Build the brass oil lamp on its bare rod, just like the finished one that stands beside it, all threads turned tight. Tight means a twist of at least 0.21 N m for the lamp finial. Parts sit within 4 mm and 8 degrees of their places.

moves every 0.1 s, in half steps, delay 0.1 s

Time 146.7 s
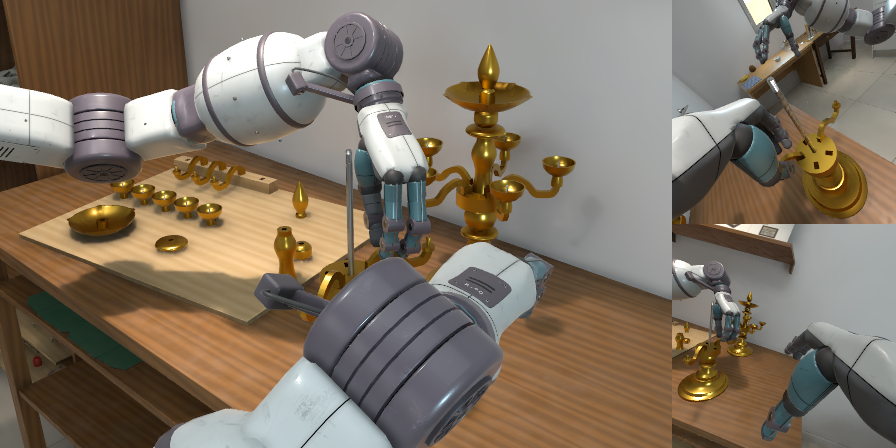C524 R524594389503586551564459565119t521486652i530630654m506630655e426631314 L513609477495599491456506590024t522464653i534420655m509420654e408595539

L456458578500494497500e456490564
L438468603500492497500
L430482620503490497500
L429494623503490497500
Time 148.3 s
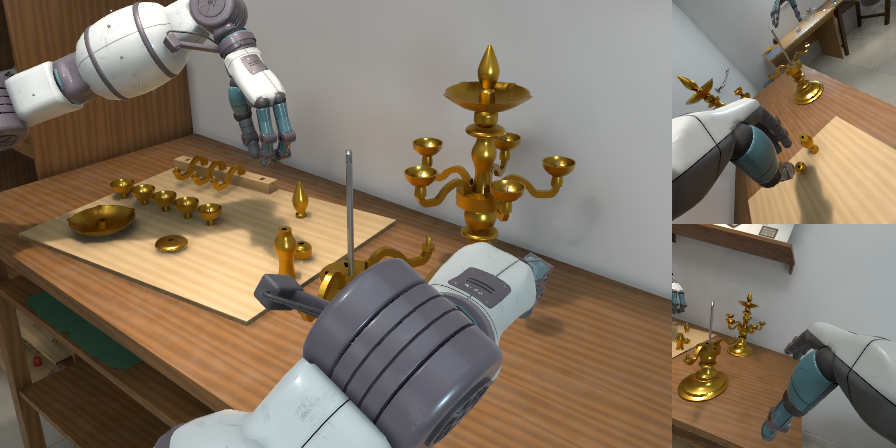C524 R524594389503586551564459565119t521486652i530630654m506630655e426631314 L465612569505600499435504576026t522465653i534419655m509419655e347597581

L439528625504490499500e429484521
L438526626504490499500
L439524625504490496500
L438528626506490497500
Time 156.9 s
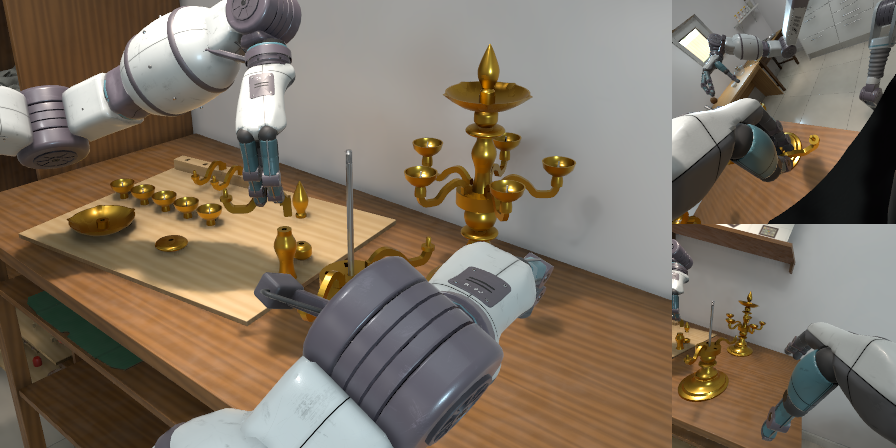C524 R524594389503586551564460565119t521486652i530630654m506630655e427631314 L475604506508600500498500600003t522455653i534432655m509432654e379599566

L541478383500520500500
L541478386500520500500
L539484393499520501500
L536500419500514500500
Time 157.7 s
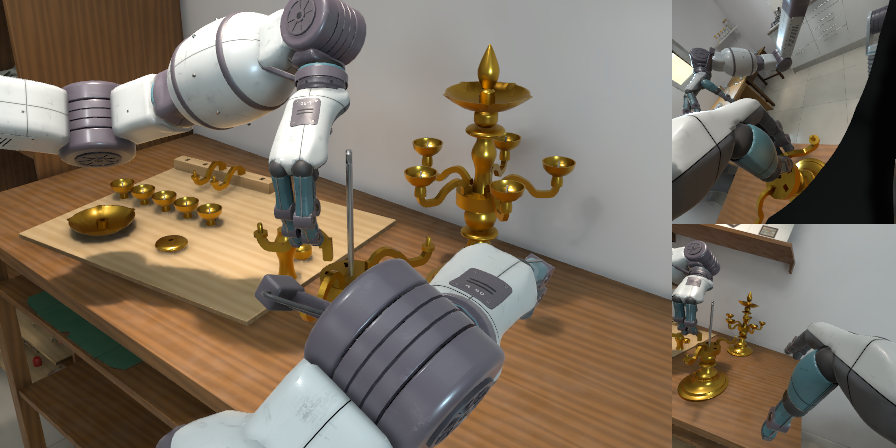C524 R524594389503586551564459565119t521486652i530630654m506630655e427631314 L489604473507600499519500598003t522455653i534432655m509432654e404592547

L506514500
hold
hold
hold
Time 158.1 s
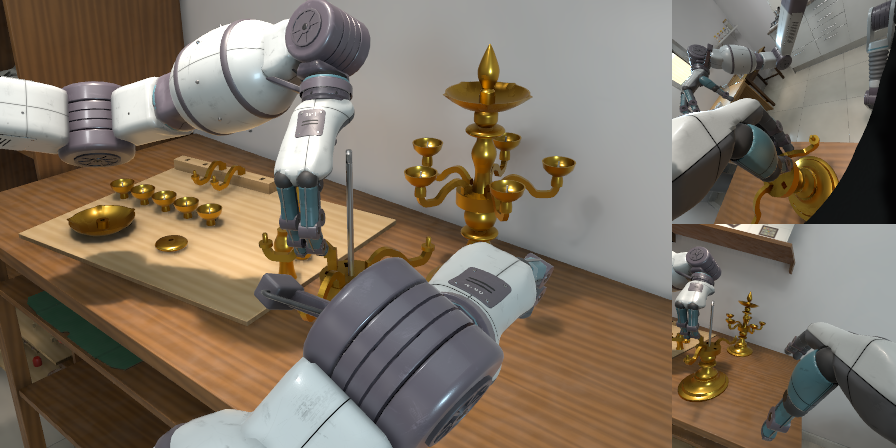C524 R524594389503586551564459565119t521486652i530630654m506630655e427631314 L490607473507600498518500598003t522455653i534432655m509432654e404592547

hold
hold
L499502501498500504500
L496504501498500507500
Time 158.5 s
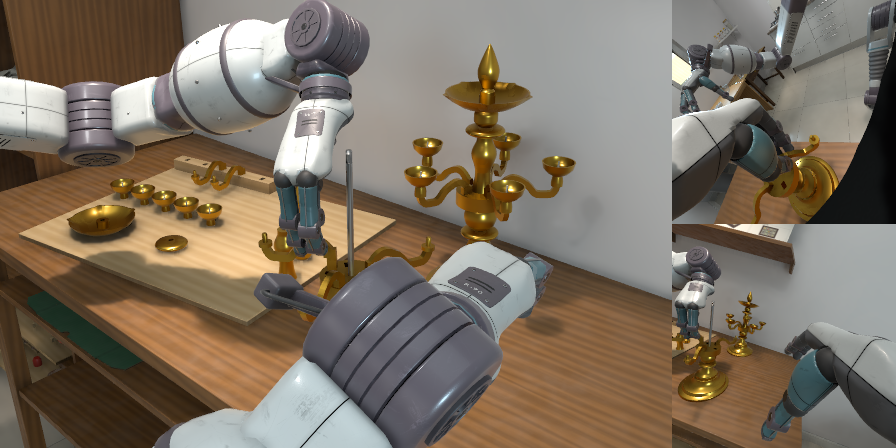C524 R524594389503586551564459565119t521486652i530630654m506630655e427631314 L490607473507600498518500598003t522455653i534432655m509432654e404592547

hold
hold
L500500500
L500502500
L500506500
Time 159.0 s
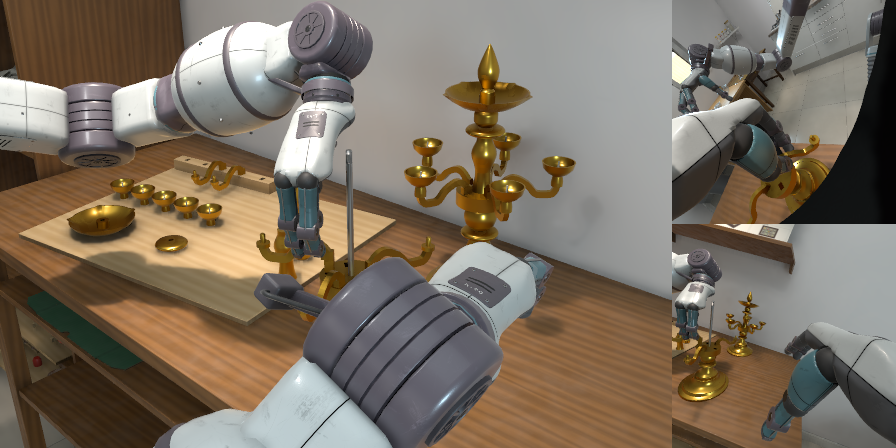C524 R524594389503586551564459565119t521486652i530630654m506630655e427631314 L489608473504600498518502598003t522455653i534432655m509432654e404593547

L500508500
L500508500
hold
L500502500
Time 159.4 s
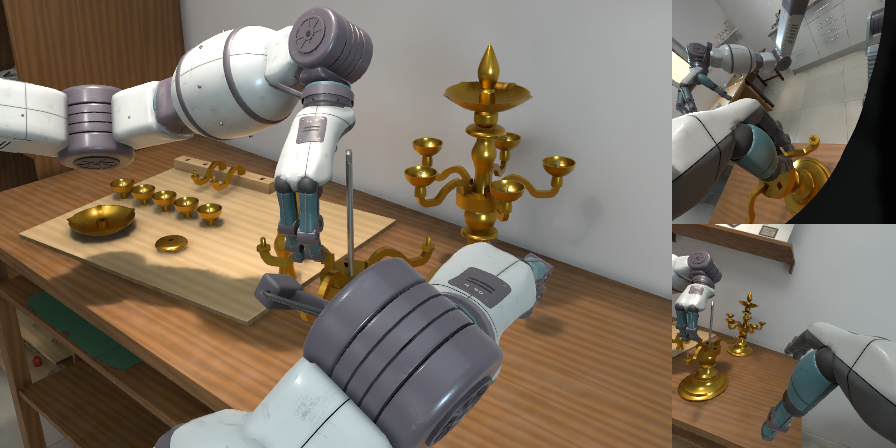C524 R524594389503586551564459565119t521486652i530630654m506630655e427631314 L489609473504600498518502598003t522455653i534432655m509432654e404593547

hold
hold
L500502500
L500506500
L500512500
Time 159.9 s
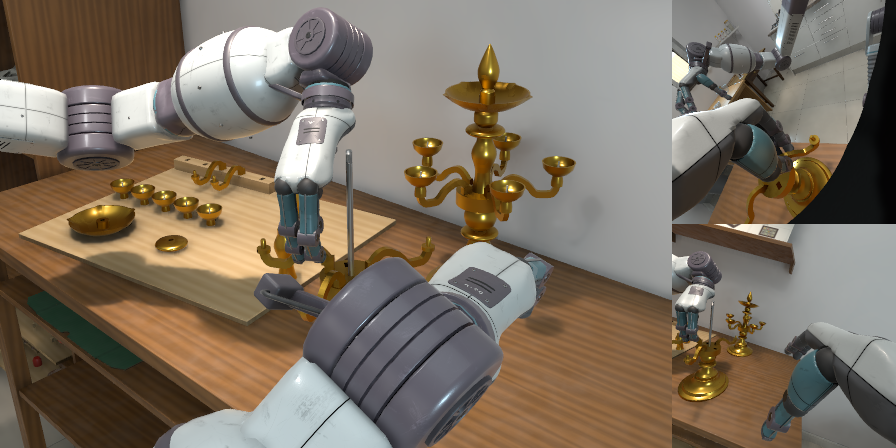C524 R524594389503586551564459565119t521486652i530630654m506630655e427631314 L489610473504600498518502598003t522455653i534432655m509432654e404594547

L500514500
L500512500
L500510500
hold
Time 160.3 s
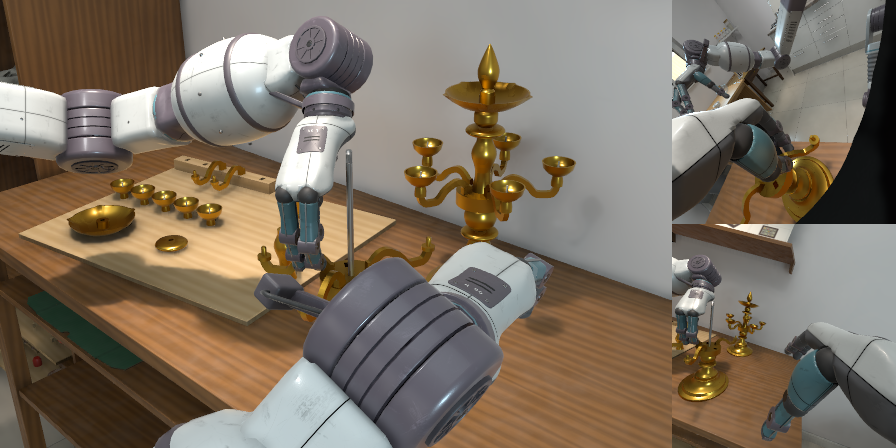C524 R524594389503586551564459565119t521486652i530630654m506630655e427631314 L489612473504600498518502598003t522455653i534432655m509432654e403595546

Lt500490497i499506498m499505498
Lt500497499i500502499m500502499
Lt500501500i500499500m500499500
hold
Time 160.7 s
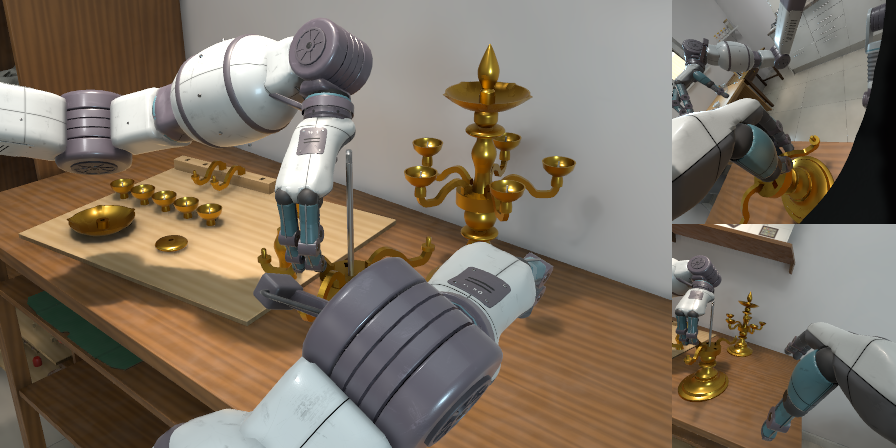C524 R524594389503586551564459565119t521486652i530630654m506630655e427631314 L489613473504600498518502598004t521456653i534431655m509431654e403595546

Lt500501500i500499500m500499500
Li500499500m500499500
Lt500503500i500497500m500497500
Lt500507500i500492500m500492500
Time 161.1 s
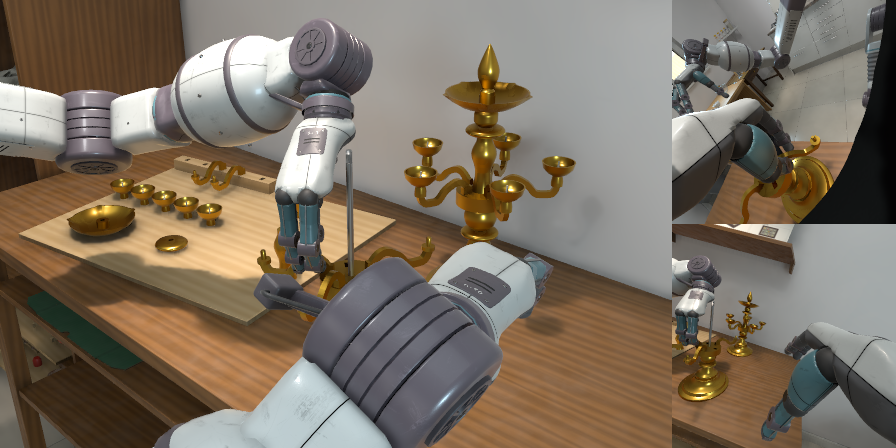C524 R524594389503586551564459565119t521486652i530630654m506630655e427631314 L489613473504600498518502598007t522457653i534430655m509430654e403595546

Lt500507500i500491500m500492500
Lt500504500m500494500
hold
Lt500499500
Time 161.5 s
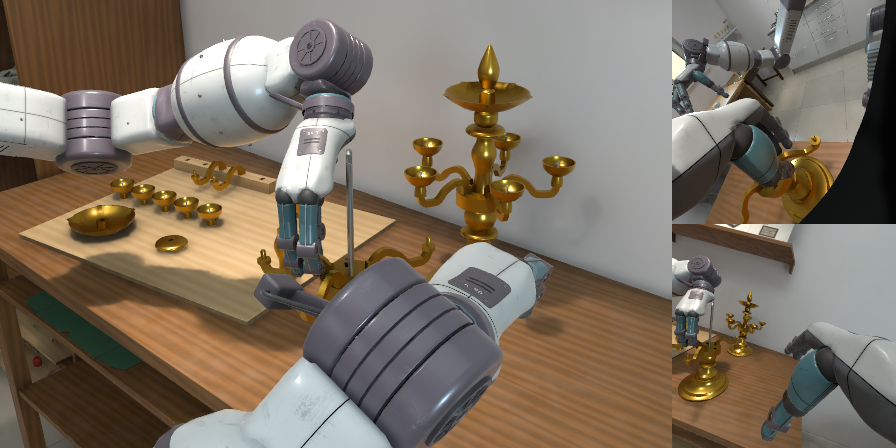C524 R524594389503586551564459565119t521486652i530630654m506630655e427631314 L489613473504600498518502598023t521464653i534421655m509421654e403595546

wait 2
L496484501
L491468505t500502500i500499499m500498500
L485458522501496499500
L481464546501492499500m500498500
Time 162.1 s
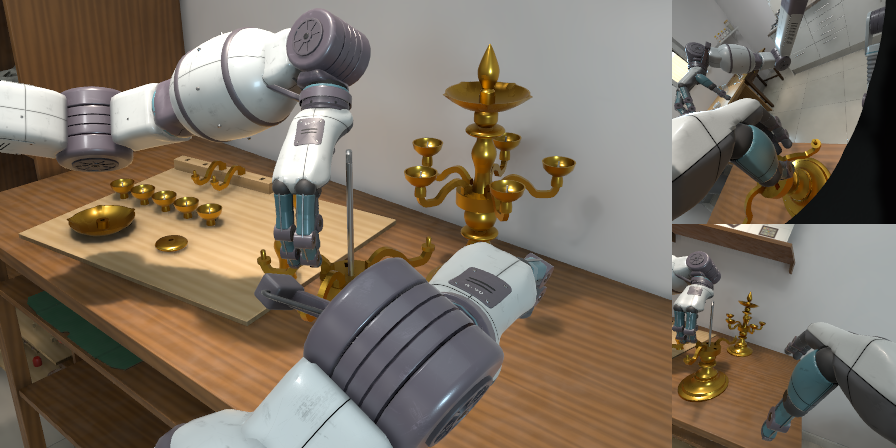C524 R524594389503586551564459565119t521486652i530630654m506630655e427631314 L488609474504600498518501598023t521464653i534420655m509420654e403594547

L471474583500486500500i500499500
L465486611499480499500e429498571
L458492629499478499500e413500580
L456494633499476499500e409498576
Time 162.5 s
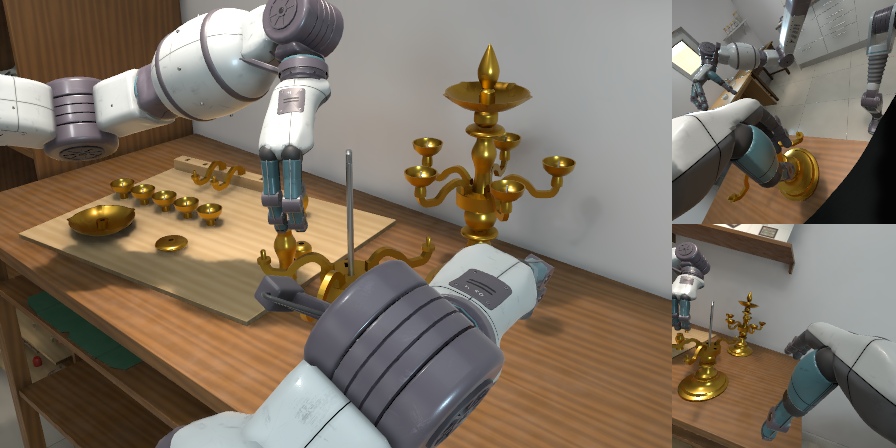C524 R524594389503586551564459565119t521486652i530630654m506630655e426631314 L482604491506600499507501600025t521465653i534419654m509419654e395593557

L456500633500476500500
L460506632501476499500
L460512632501476499500
L459516633501476499500
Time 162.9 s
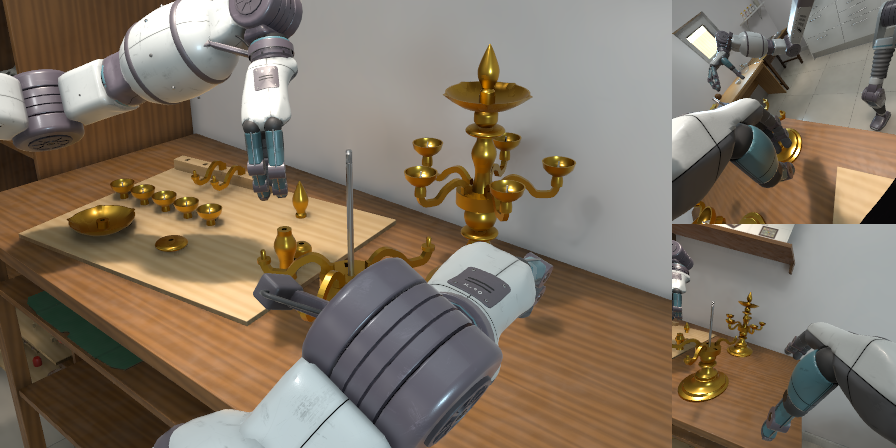C524 R524594389503586551564459565119t521486652i530630654m506630655e426631314 L473604518507600500491501600026t521465653i534419654m509419654e376593571

L458518632501476499500e406494546
L458522632501476499500
L459524631501476499500
L459526631501476499500
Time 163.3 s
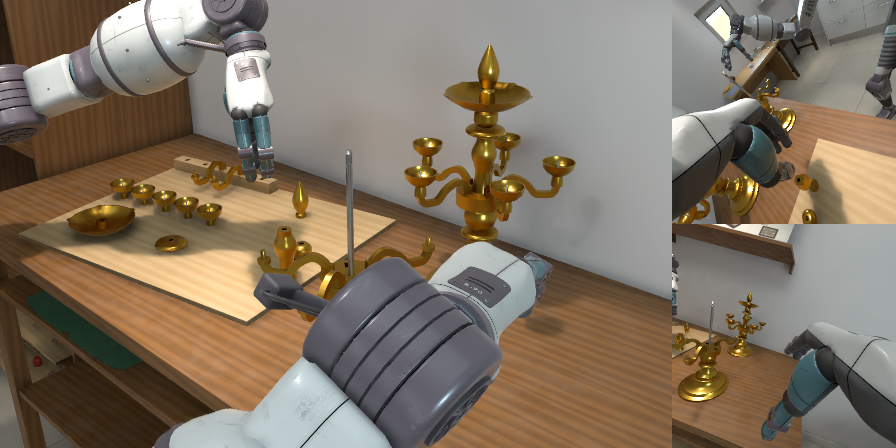C524 R524594389503586551564459565119t521486652i530630654m506630655e426631314 L465608545509600501474501596026t521465653i534419654m509419654e357593580

L460528629503478497500
L459528631503476497500e425488522
L459528631501476499500e430486520
L459528631501476499500e436486517
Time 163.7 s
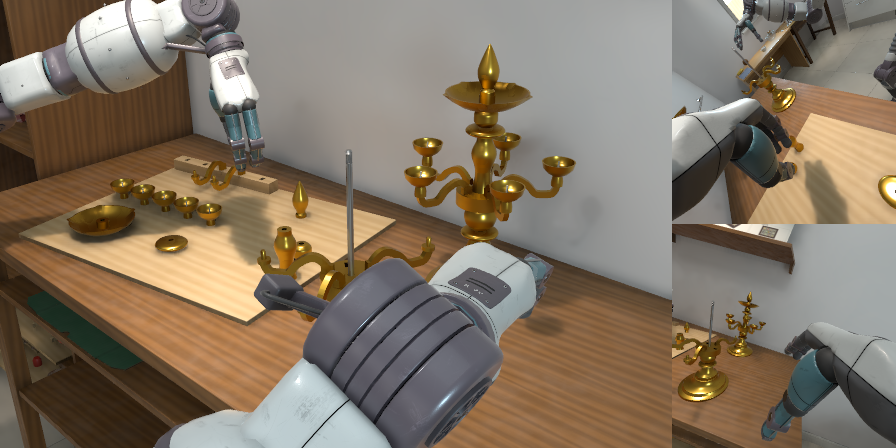C524 R524594389503586551564459565119t521486652i530630654m506630655e426631314 L456614571510599503458501591026t521465653i534419654m509419654e341592584

L459530628501476499500
L460528629503476497500
L459526631503476497500
L458530629504476499500
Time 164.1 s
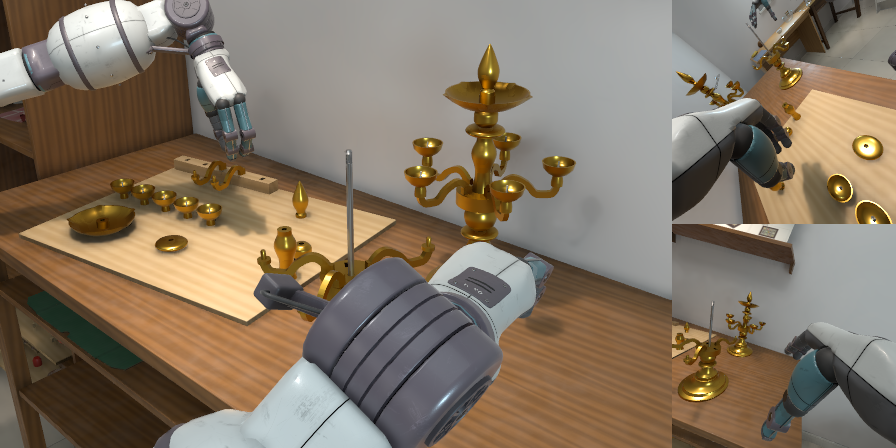C524 R524594389503586551564459565119t521486652i530630654m506630655e427631314 L448619597510599505444502583026t521465653i534419654m509419654e329590587

L459530631504476499500
L460530629503476497500e480486505
L460530629501476499500e489486505
L460528629503476497500e497486506
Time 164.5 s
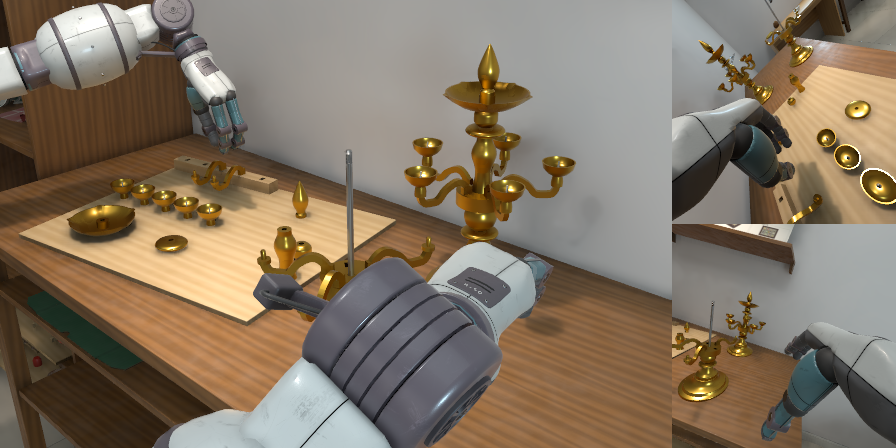C524 R524594389503586551564459565119t521486652i530630654m506630655e426631314 L439625623511599508431502572026t521465653i534419654m509419654e324589588

L462532625504476499500
L465530619504478499500
L473544590503484500500
L483558560503488500500
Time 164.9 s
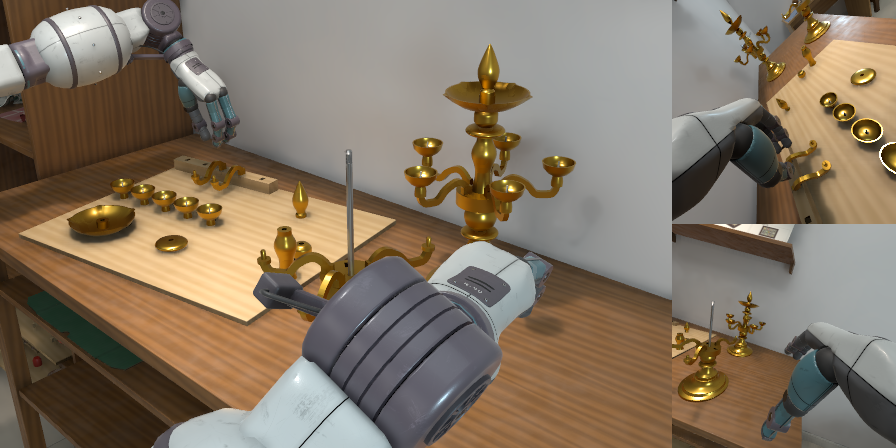C524 R524594389503586551564459565119t521486652i530630654m506630655e426631314 L431631648510599510421502561026t521465653i534419654m509419654e325586589

L494556528
L500544508
L501524499
L501510499
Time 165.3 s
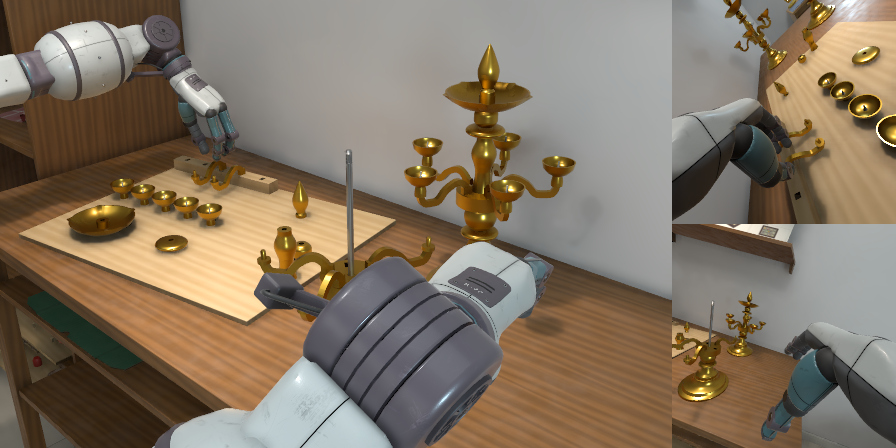C524 R524594389503586551564459565119t521486652i530630654m506630655e426631314 L430641654510599511418502558026t521465653i534419654m509419654e328589588

hold
hold
L500500500
L501506499499500499500t500497500i500502500m500503500
L504516496497500500500t500498500i499500500m500501500
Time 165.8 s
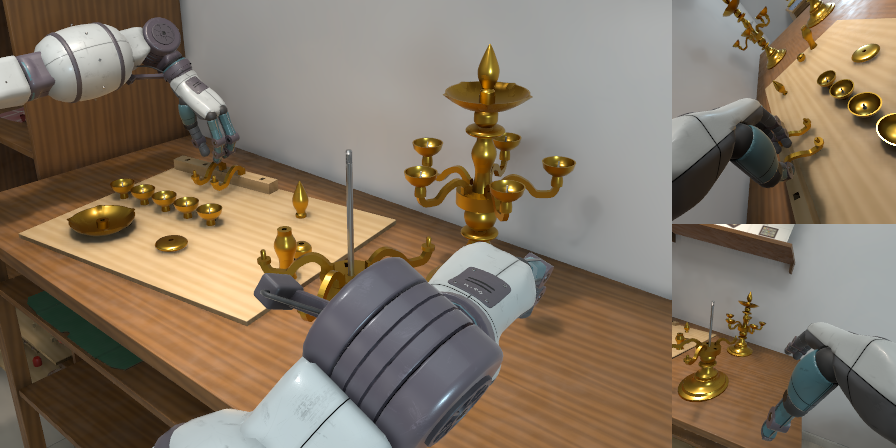C524 R524594389503586551564459565119t521486652i530630654m506630655e426631314 L430642654510599512418501558026t521465653i534419654m509419654e328589587

L506526497497500500500t501493499i499503500m500503499
L504528499t500499500i500502500m500501500
L501524499t500498500i500501500m500502500
Lt500493498i500503499m500504499
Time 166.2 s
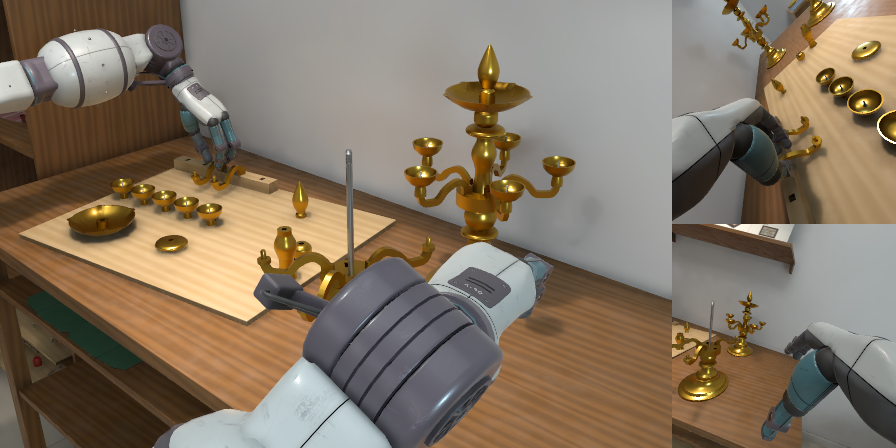C524 R524594389503586551564459565119t521486652i530630654m506630655e426631314 L430646653510599510418503558019t522460653i533421654m509421654e330591587

L500502500t499500500i500500501m500501500
Lt500503501i500500501m500499501
Lt500502502i500501501m500501501
Lt500498501i500505500m500504501
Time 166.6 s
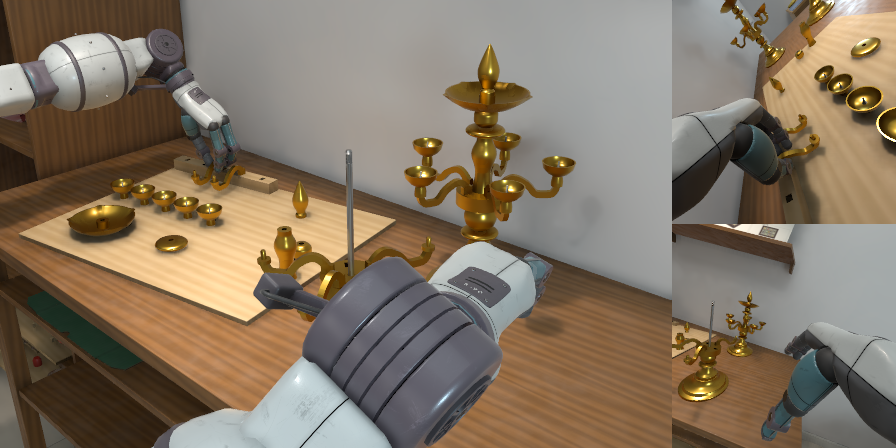C524 R524594389503586551564459565119t521486652i530630654m506630655e426631314 L431647653510599510418503558016t521459652i533422655m509423654e330592586

Lt500495500i500507500m500505500
Lt500494500i500507500m500506500
Lt500495500i500507500m500506500
Lt500495500i500507500m500506500
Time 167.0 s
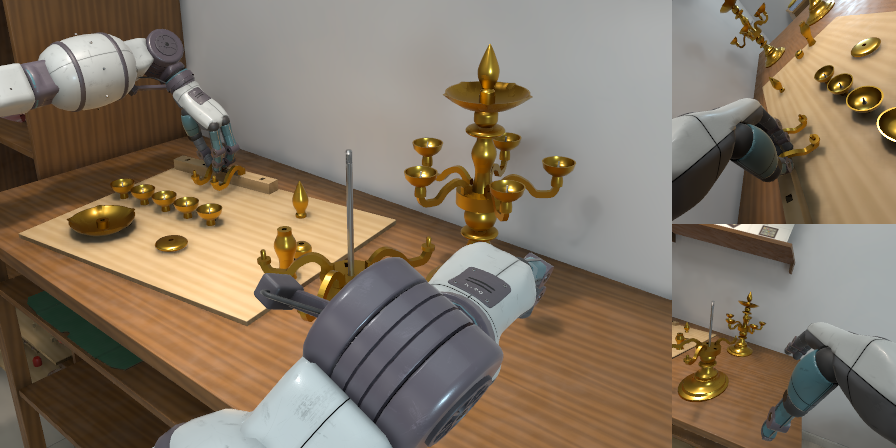C524 R524594389503586551564459565119t521486652i530630654m506630655e426631314 L431648653510599510418502558008t522456653i533428655m509428655e330592586

Lt500497499i500503499m500502499
Lt501491497i499504498m499503498
Lt501485494i498506496m499505496
Lt502484494i498508496m499507496
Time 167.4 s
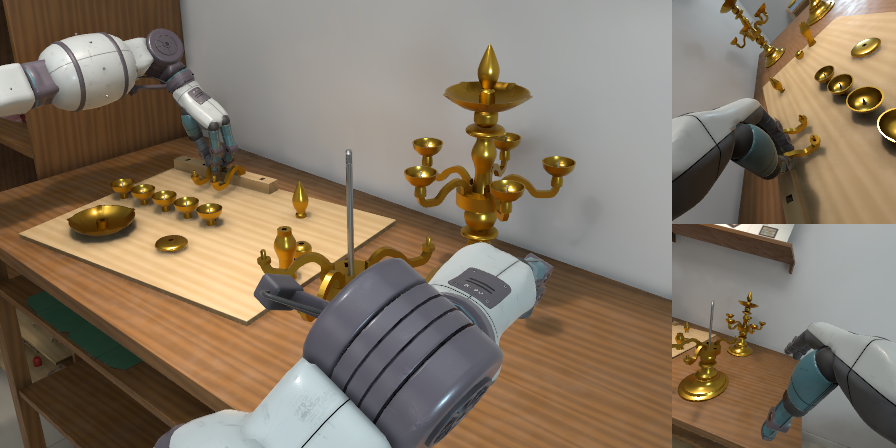C524 R524594389503586551564459565119t521486652i530630654m506630655e426631314 L431647653510599510418502558004t522455654i534431655m509430655e330592586

L500500500t501484495i498509497
hold
L500496500
L500488500
L500474500
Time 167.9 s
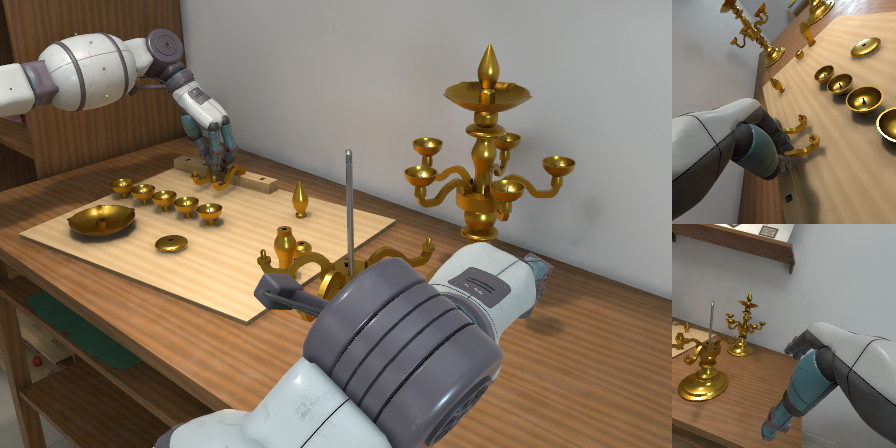C524 R524594389503586551564459565119t521486652i530630654m506630655e426631314 L431647653510599510418502558003t521454653i533431655m509430654e330592586

L500460500
L500456500e493478510
L500460500
L500472500
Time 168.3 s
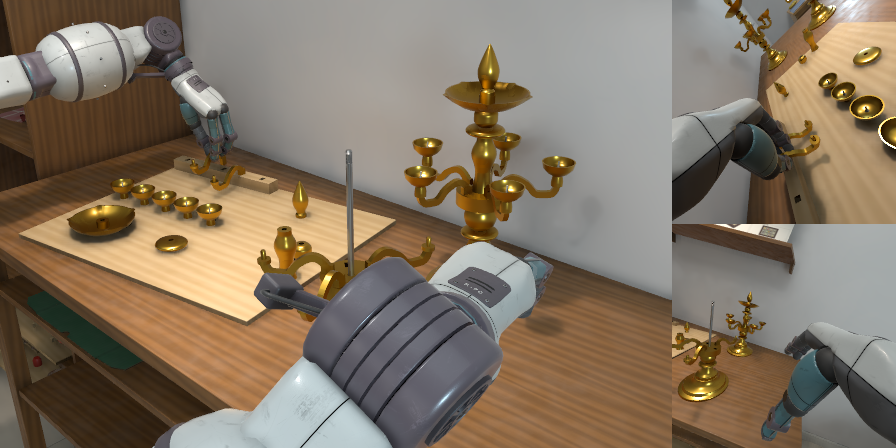C524 R524594389503586551564459565119t521486652i530630654m506630655e426631314 L431640653510599510418502558003t521454653i533431655m509430654e329589587

hold
hold
hold
hold
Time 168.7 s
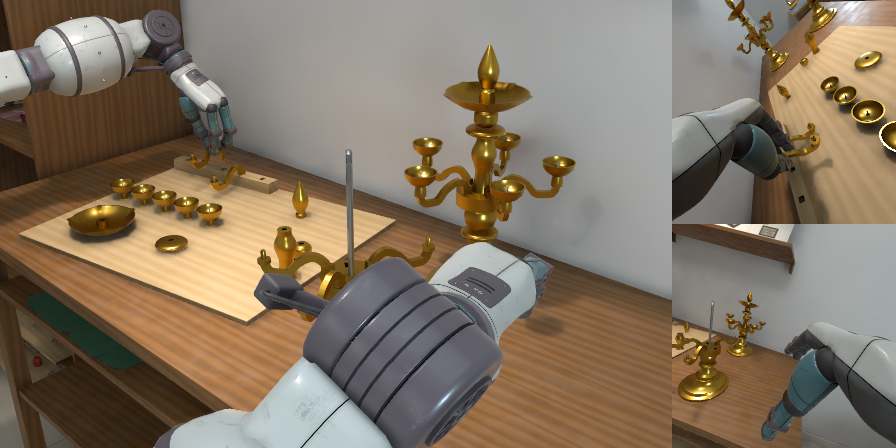C524 R524594389503586551564459565119t521486652i530630654m506630655e427631314 L431638653510599510418502558003t521454653i533431655m509430654e328587588

hold
Le497486506
Le491472511
L500498500e491466514
Le490466513
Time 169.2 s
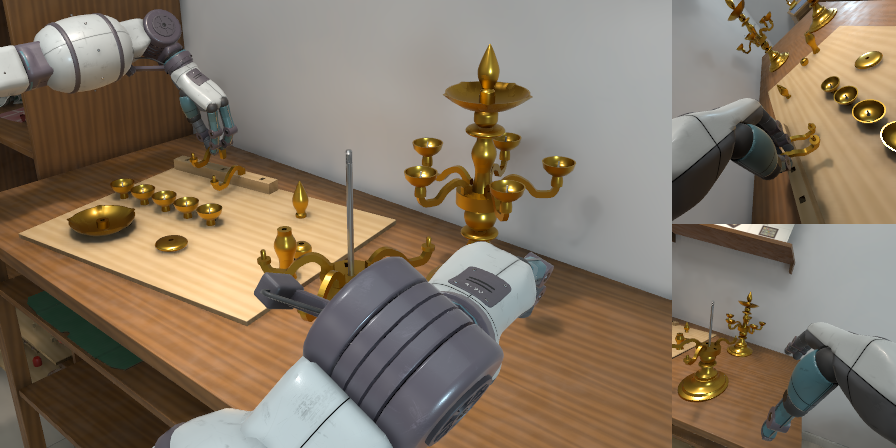C524 R524594389503586551564459565119t521486652i530630654m506630655e427631314 L431638653510599510418502558003t521454653i533431655m509430654e328585589

Le491466511
L500498500499500499500e493466510
Le494466508
Le497466508
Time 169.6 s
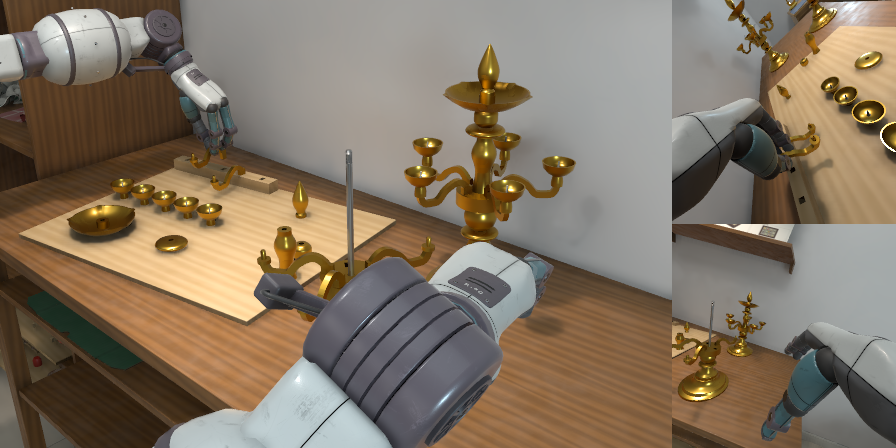C524 R524594389503586551564459565119t521486652i530630654m506630655e427631314 L431638653510599510418503557003t521454653i533431655m509430654e326578591

Le498466507
Le498468507
Le498468507
Le500468506
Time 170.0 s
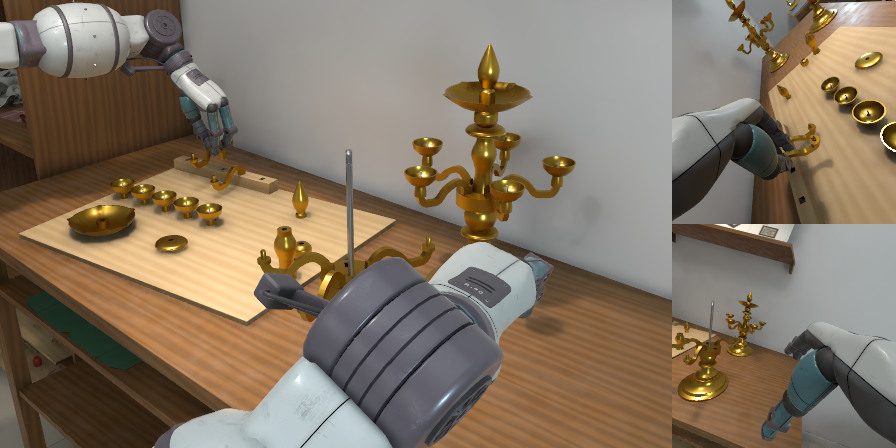C524 R524594389503586551564459565119t521486652i530630654m506630655e426631314 L431638653510599510418503557003t521454653i533431655m509430654e325571592

Le501468504
Le504468504
hold
hold
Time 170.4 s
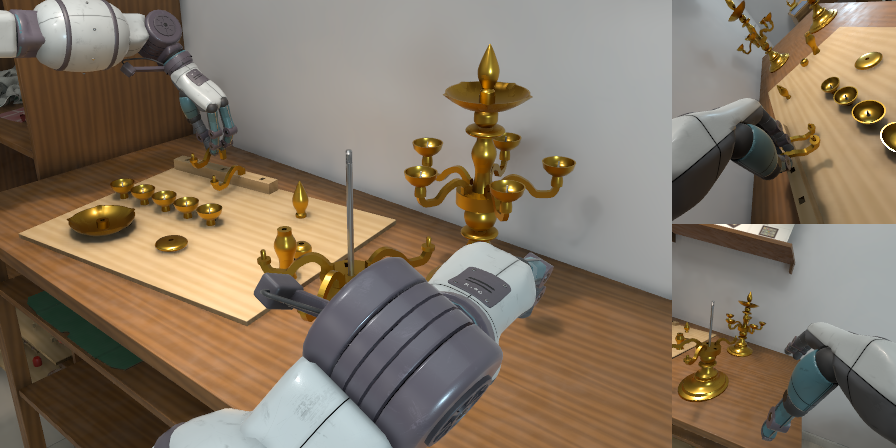C524 R524594389503586551564459565119t521486652i530630654m506630655e426631314 L431638653511599510418503558003t521454653i533431655m509430654e325565593

hold
hold
L500486497
L504472490500498500500
L518466469500494500500e479476504
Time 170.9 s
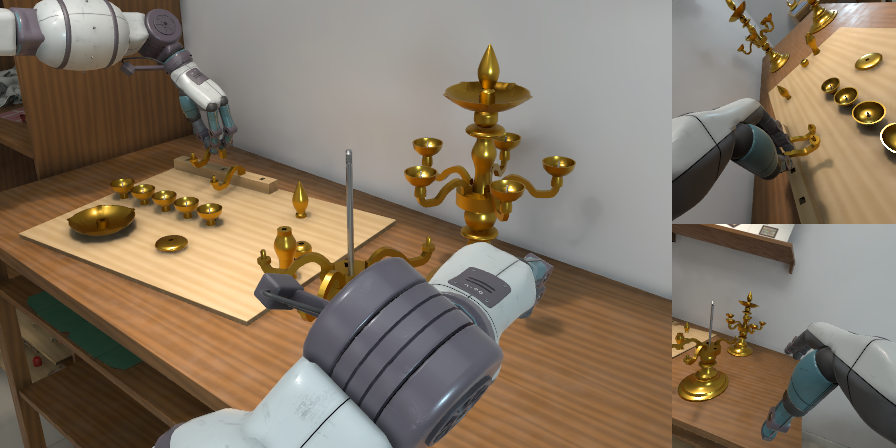C524 R524594389503586551564459565119t521486652i530630654m506630655e426631314 L431636653511599510418503557003t521454653i533431655m509430654e325564593

L531472443499488501500e470476504
L547474416499484501500e467476504
L554474401497480500500e470480504
L562470394499480499500e476478501
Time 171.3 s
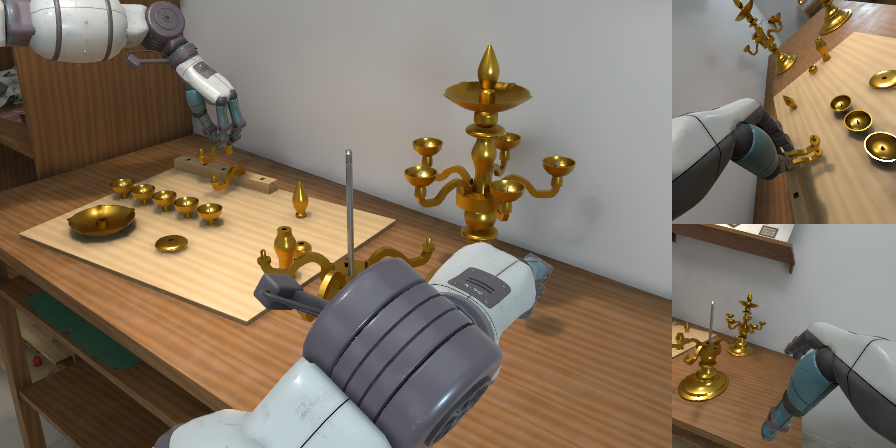C524 R524594389503586551564459565119t521486652i530630654m506630655e426631314 L438631641508599510413502550003t521454653i533431655m509430654e320560594

L560470392499478499500e484478501
L560470392499480499500e496478501
L559474394496480498500e510478502
L562472394496480498500e517476500
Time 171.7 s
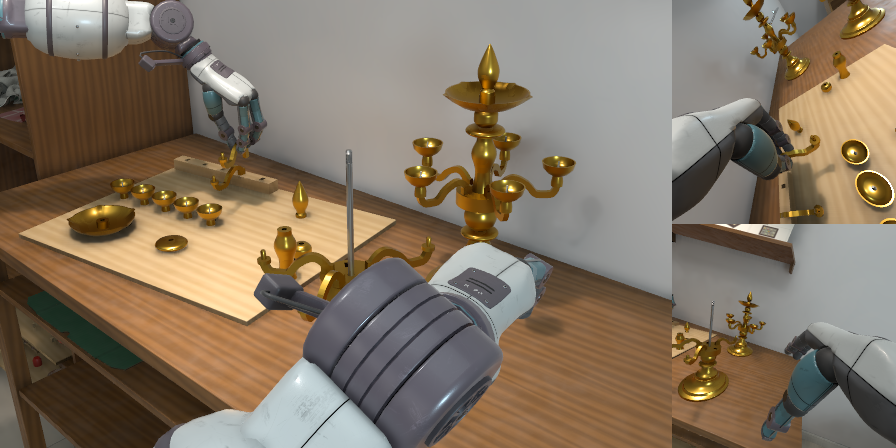C524 R524594389503586551564459565119t521486652i530630654m506630655e427631314 L450625619507599511407503536003t521454653i533431655m509430654e317555594

L562470394499478499500e528476501
L560472392499478499500e533476499
L559470394499478499500e540476498
L559470394497478500500e550476497
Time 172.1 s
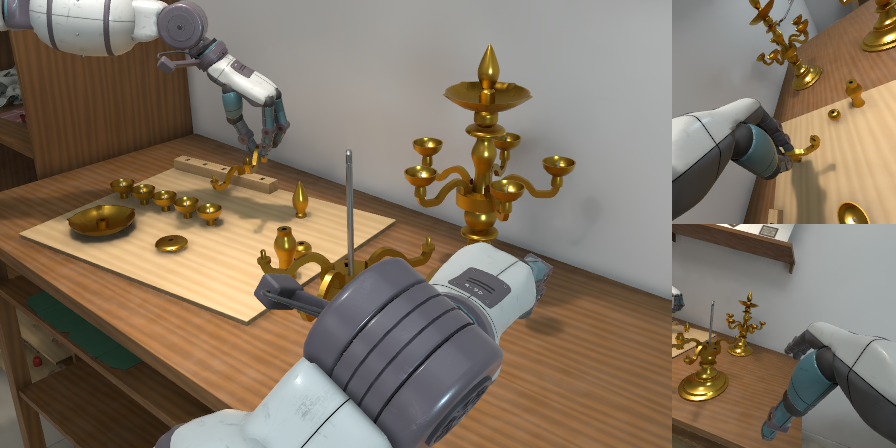C524 R524594389503586551564459565119t521486652i530630654m506630655e427631314 L462620598506599511402503522003t521454653i533431655m509430654e322550595

L559476394497478500500e557480496
L562472394497480500500e562478493
L562470394497480500500e572476489
L560470392497478500500e575480486
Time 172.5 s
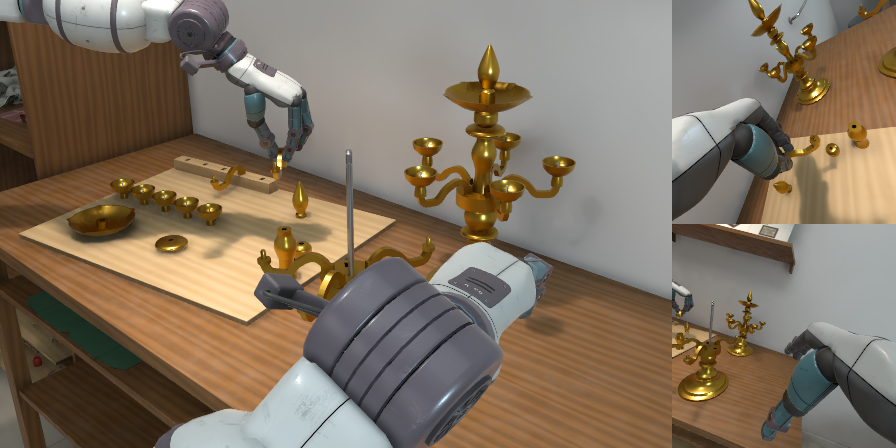C524 R524594389503586551564459565119t521486652i530630654m506630655e427631314 L475614577504599510400503507003t521454653i533431655m509430654e333546594

L559474394499478499500e582484482
L560470395499478499500e587484478
L560470395499480499500e593482472
L560472392497478500500e595480467
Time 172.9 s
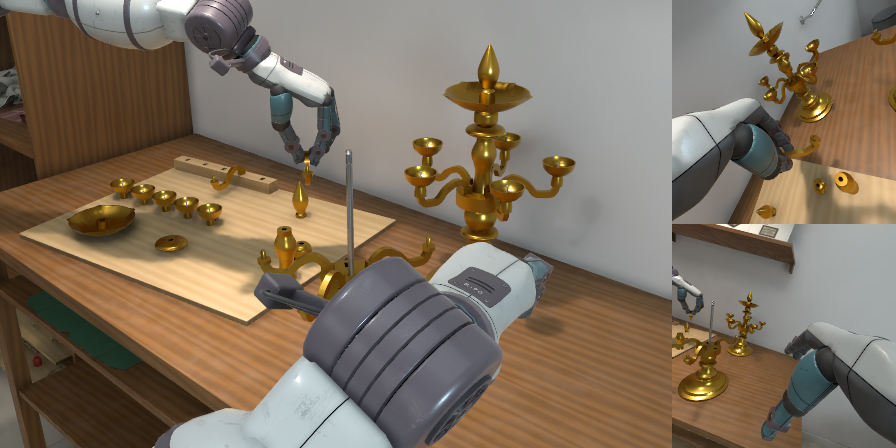C524 R524594389503586551564460565119t521486652i530630654m506630655e427631314 L487609556503600510400503492003t521454653i533431655m509430654e350542590

L560472392499478501500t502485495i498510496m500506498e600480460
L560472392500478500500e606482451
L560474395500480500500e600482448
L559474394499480499500e603482440
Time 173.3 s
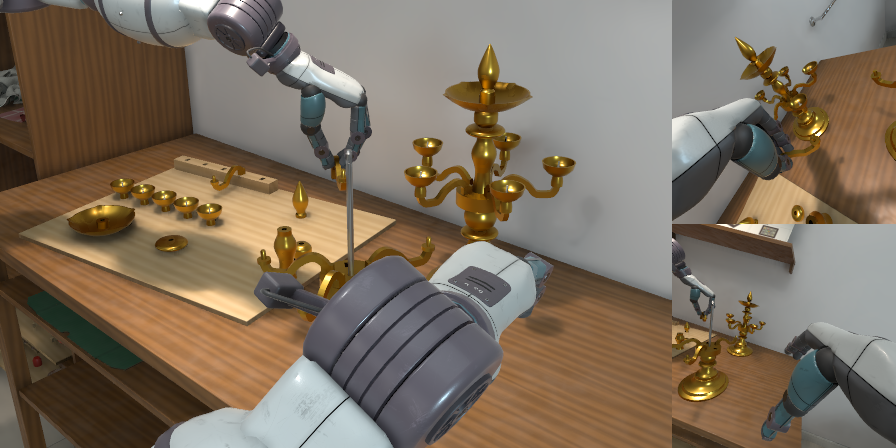C524 R524594389503586551564460565119t521486652i530630654m506630655e427631314 L499603535501600509403503477003t521454653i533432655m509430655e370538582

L559472394499478499500e600480434
L558472392500478500500e601480426
L553474391500478500500e598482420
L551476388500478500500e595484414
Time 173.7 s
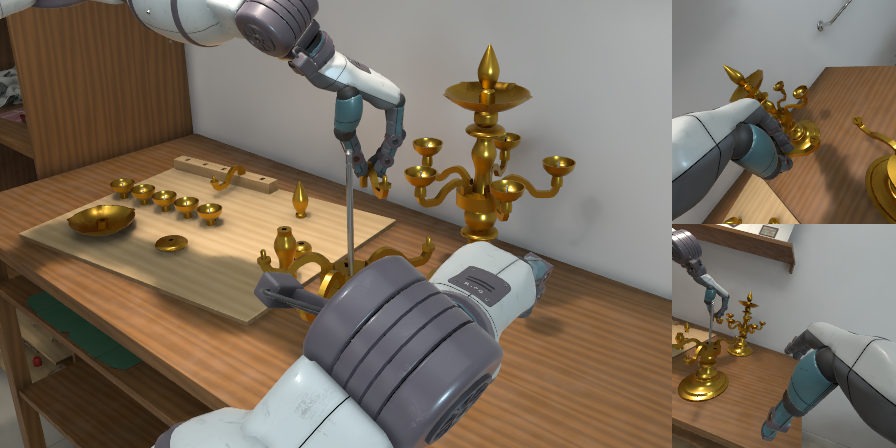C524 R524594389503586551564460565119t521486652i530630654m506630655e427631314 L511598514500600508407503462003t521454653i533432655m509430655e390534570

L546482386497478500500e588482410
L541482383499478499500
L532482383499476499500
L511500381500476500500e570496405
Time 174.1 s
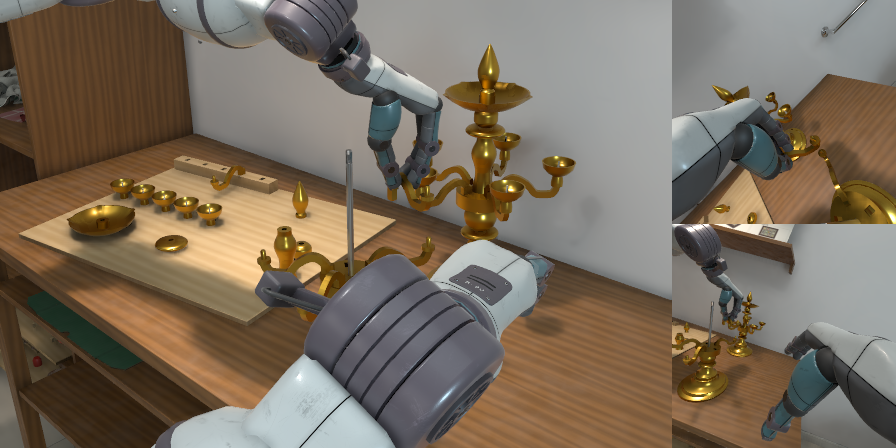C524 R524594389503586551564459565119t521486652i530630654m506630655e427630314 L520594491499600507415502448003t521454653i533432655m509430655e408531552

L494506384500476500500e558496414
L471516389500478497500e544502430
L455528401499480499500e537510440
L456536434500486500500
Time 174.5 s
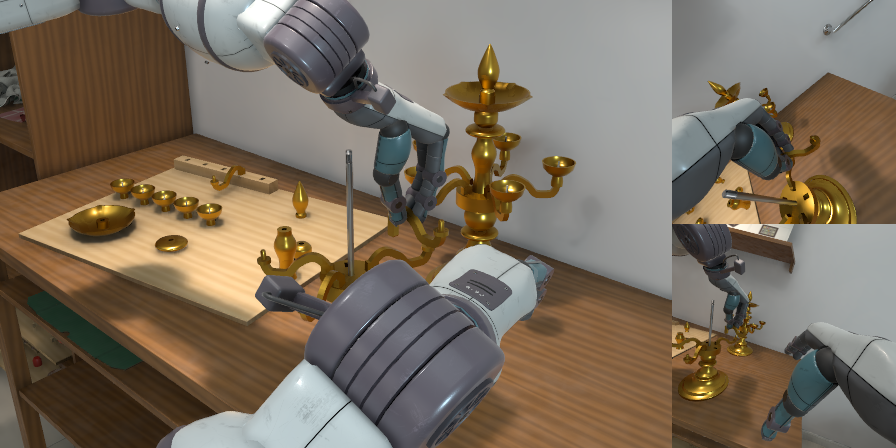C524 R524594389503586551564460565119t521486652i530630654m506630655e427631314 L518596468498600506424503435003t521454653i533432655m509430655e421531535

L467544468500492500500
L479548495
L487538507499500501500i499509497m499507497
L494524508
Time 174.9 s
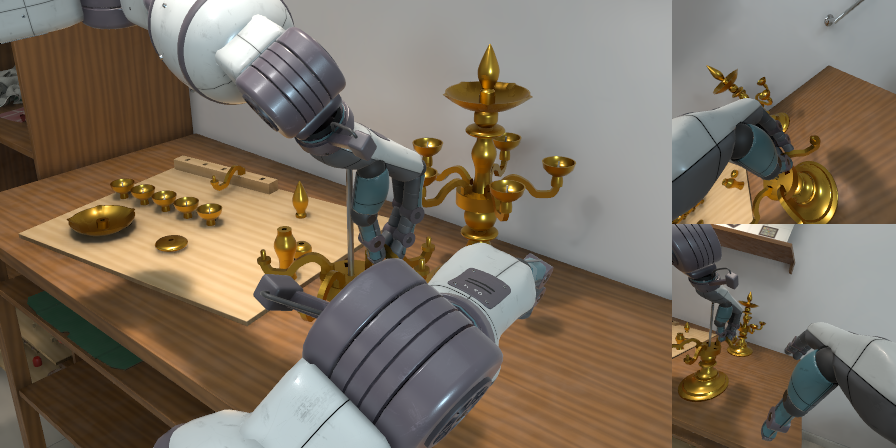C524 R524594389503586551564459565119t521486652i530630654m506630655e426631314 L512604461499600506428503431003t521454653i533432655m509430655e424535530

L496512504
hold
hold
hold
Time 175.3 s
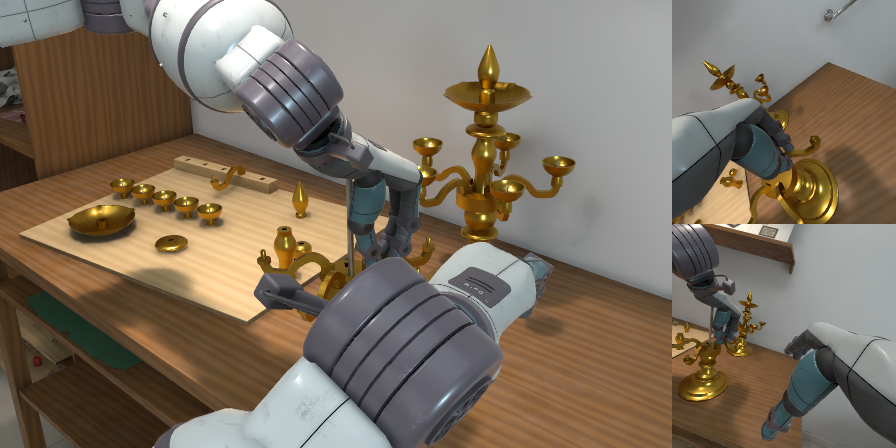C524 R524594389503586551564459565119t521486652i530630654m506630655e426631314 L511607462498600506428502431003t521454653i534432655m509430655e423537532

hold
L500500500504494502500
L497498500507490502500
L497498497506492500500
L499498499503496500500
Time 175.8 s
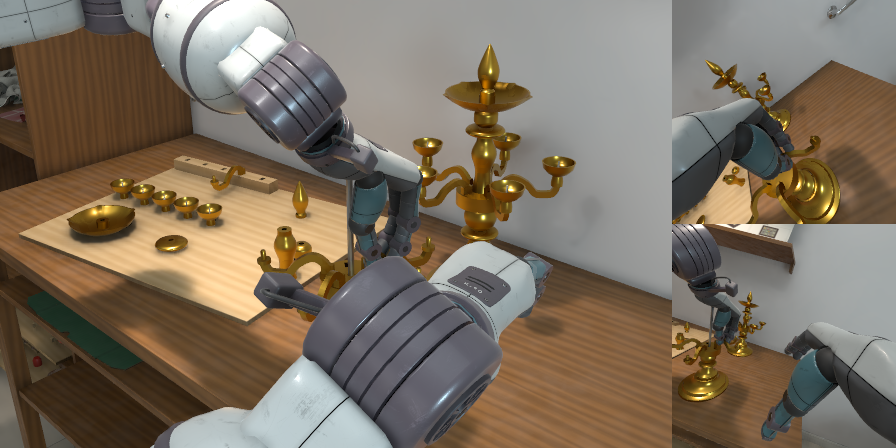C524 R524594389503586551564459565119t521486652i530630654m506630655e426631314 L511607462497600508430503429003t521454653i534432655m509430655e424537530

L500502500e503494494
L500504503
L500508500
L500506500
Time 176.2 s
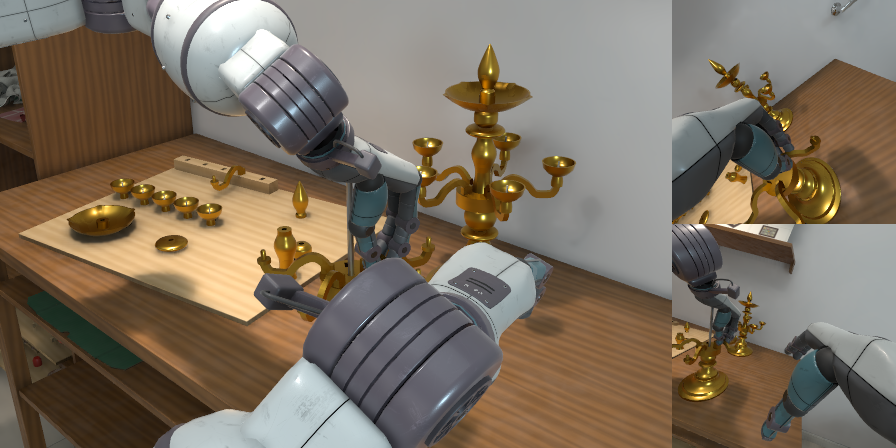C524 R524594389503586551564459565119t521486652i530630654m506630655e427631314 L510607462496600509431504427003t521454653i534432655m509430655e425536529

L500506500
L500504500
Lt503484495
hold
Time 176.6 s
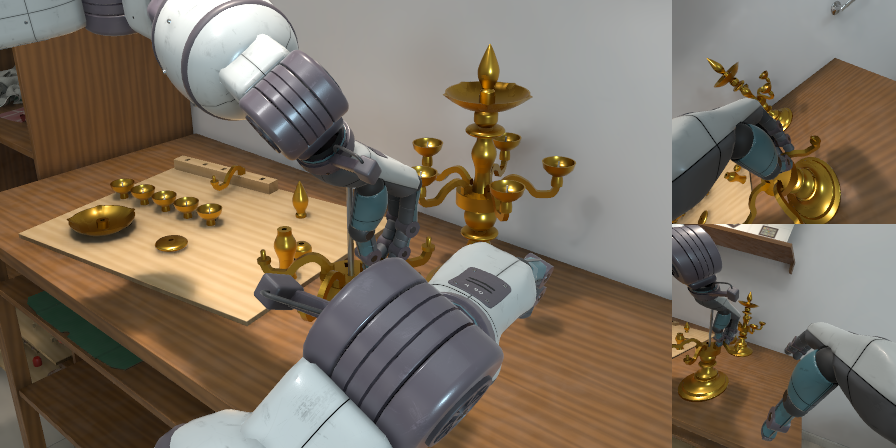C524 R524594389503586551564459565119t521486652i530630654m506630655e427631314 L511609462496600509431504427003t521454653i534432655m509430655e425537529

hold
L500500500
L500502500
L500506500
L500510500
L501512501
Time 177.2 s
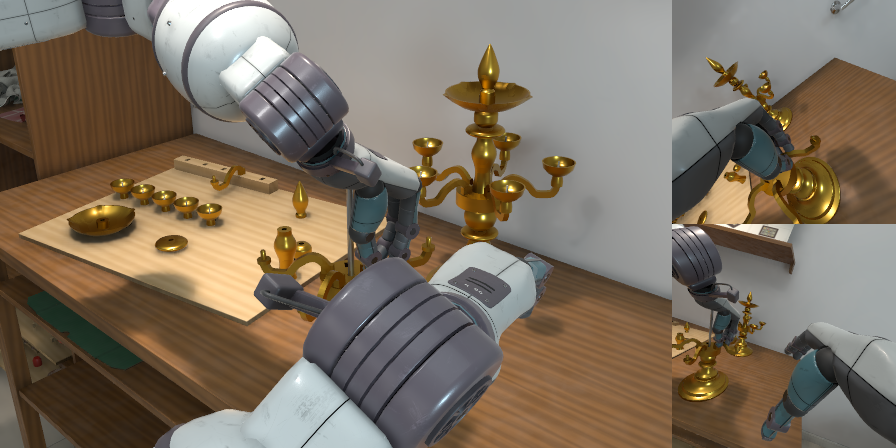C524 R524594389503586551564459565119t521486652i530630654m506630655e427631314 L511609462496600509431504427003t522454653i534431655m509430655e425537529

L501512501
L500510500
L500508500
hold
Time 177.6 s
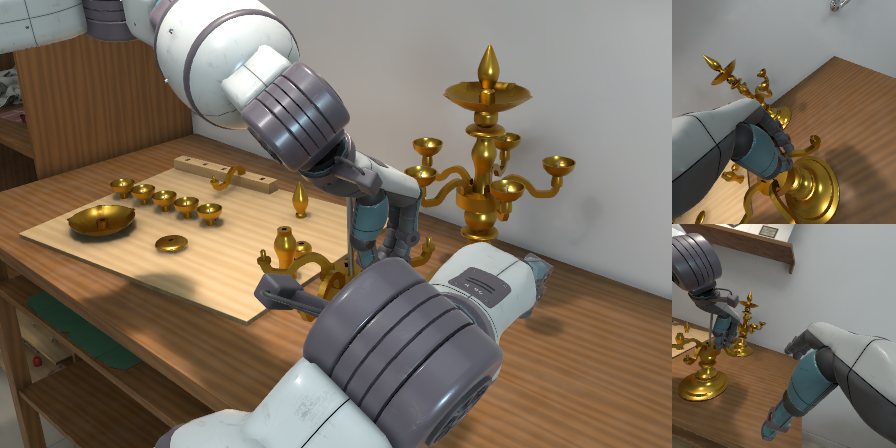C524 R524594389503586551564459565119t521486652i530630654m506630655e427631314 L511612462496600509431504427003t522454653i534431655m509430655e425539528

Lt501492497i499505498m500504498
Lt499500500i500501500m500500501
Lt500501500i500499500m500499500
hold
